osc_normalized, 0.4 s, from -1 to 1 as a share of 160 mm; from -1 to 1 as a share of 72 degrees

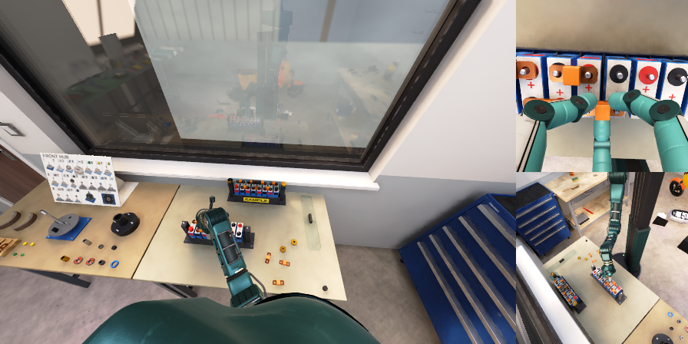R 282 413 985, 13 8 -99, 4 -100 -7, 17, tips 0 -15 152, 14 8 152, -16 9 151. Base. Head 34 46. Camera 96 46 1731, 57 39 -72, 56 -83 0

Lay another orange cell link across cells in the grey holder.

[0.000, 0.000, 0.000, 0.000, 0.000, 0.000, 0.75, 0.006, -0.051, 0.019, 0.057, 0.004, 0.019, -0.069, 0.050, 0.036, 0.000, 0.000, 0.000, 0.000, 0.000]
